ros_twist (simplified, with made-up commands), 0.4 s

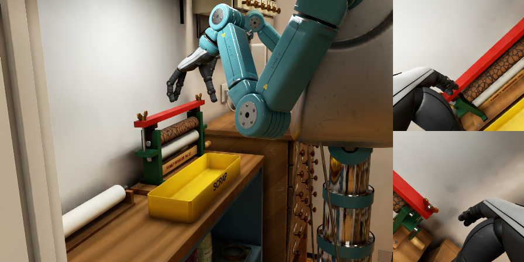R 444 -293 285, 0 0 -100, 100 0 0, 96, tips 15 -12 123, 21 106 124, 4 106 125. L 402 78 268, 0 0 -100, -100 0 0, 96, tips 15 12 123, 21 -106 124, 4 -106 125. Base. Camera -28 1030 412, 40 -89 -22, -92 -40 -3

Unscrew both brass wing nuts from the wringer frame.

right_twist: {linear: {x: 0.000, y: 0.000, z: 0.000}, angular: {x: 0.00, y: 0.00, z: 0.00}}
right_gripper: {position: 0.096}
right_thumb: {thumb_x: 0.000, thumb_y: 0.000, thumb_z: 0.000}
right_index: {index_x: 0.000, index_y: 0.000, index_z: 0.000}
right_middle: {middle_x: 0.000, middle_y: 0.000, middle_z: 0.000}
left_twist: {linear: {x: 0.011, y: 0.022, z: 0.008}, angular: {x: -0.01, y: -0.06, z: -0.02}}
left_gripper: {position: 0.096}
left_thumb: {thumb_x: 0.000, thumb_y: 0.000, thumb_z: 0.000}
left_index: {index_x: 0.000, index_y: 0.000, index_z: 0.000}
left_middle: {middle_x: 0.000, middle_y: 0.000, middle_z: 0.000}
cmd_vel: {linear: {x: 0.001, y: 0.000}, angular: {z: 0.000}}
